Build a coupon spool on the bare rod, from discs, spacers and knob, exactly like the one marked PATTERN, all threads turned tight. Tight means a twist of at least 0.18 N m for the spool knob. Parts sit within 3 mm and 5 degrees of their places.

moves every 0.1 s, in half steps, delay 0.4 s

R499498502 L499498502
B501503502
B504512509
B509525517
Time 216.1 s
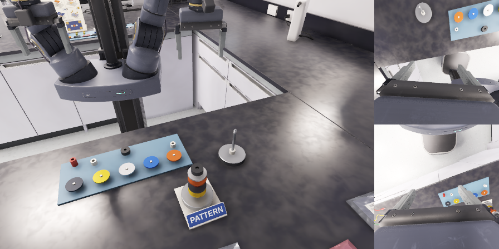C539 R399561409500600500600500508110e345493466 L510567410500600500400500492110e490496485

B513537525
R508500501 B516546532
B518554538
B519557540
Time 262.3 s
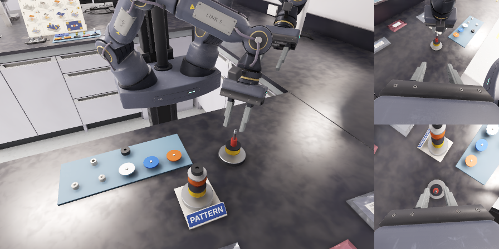C539 R530602370480593468415500553036e473519414 L564580418459567438416500555053e553495508

R424546498
R424550498500500500505
R428550499
R434546499
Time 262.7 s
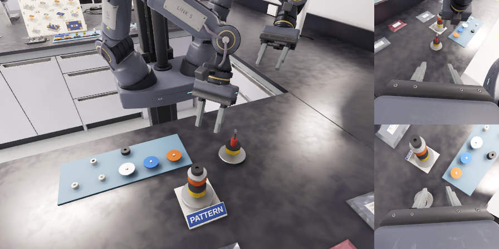C539 R511604369480593468415500552047e459511414 L564580418459567438417500555053e553495508

R448534498
R466524500
R482512501
R494502502500500500503
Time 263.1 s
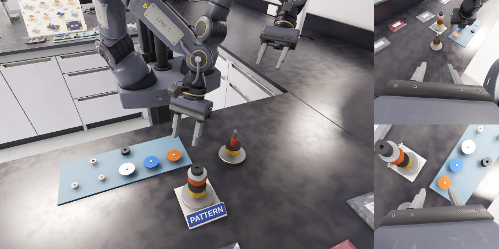C539 R495614368481593468415500552057e452509412 L564580418459567438416500555053e553495508

hold
hold
hold
R498498502500500500503
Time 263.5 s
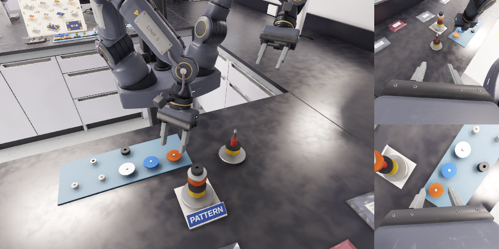C539 R488620368481593468415500552057e450509411 L564580418459567438416500555053e553495508

hold
hold
R500518496
R500536494
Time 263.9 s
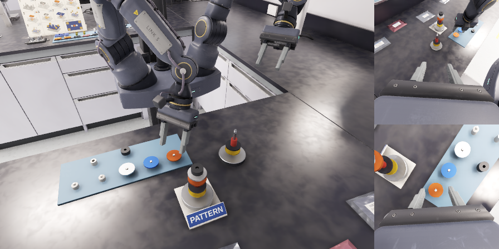C539 R487620368480593468415500552060e450509411 L564580418459567438416500555053e553495508

R500540496
R500532498
R498520500
hold
hold
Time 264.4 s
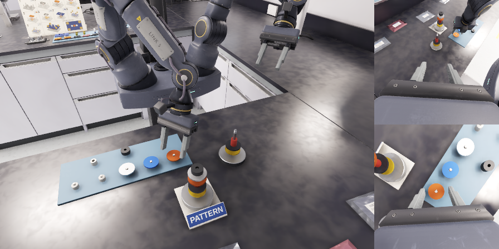C539 R488625367480593469415499552060e452511409 L564580418459567438416500555053e553495508

R500498502500500500476
hold
hold
hold
hold
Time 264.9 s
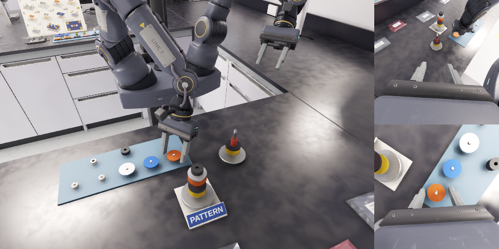C539 R488629367480593469415500552060e455514408 L564580418459567438416500555053e553495508

hold
hold
hold
R498480500
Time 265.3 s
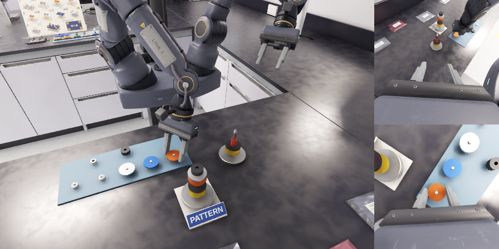C539 R488629367480593469415499552045e455514408 L564580418459567438416500555053e553495508

R500460500
R510444504
R526436505
R554434505
R578436504
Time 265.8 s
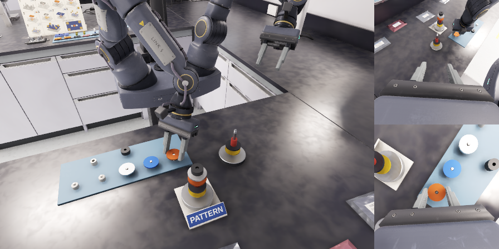C539 R488626367480593469415500552045e454513408 L564580418459567438416500555053e553495508

R586442506
R586444506
R588454508
R588468508
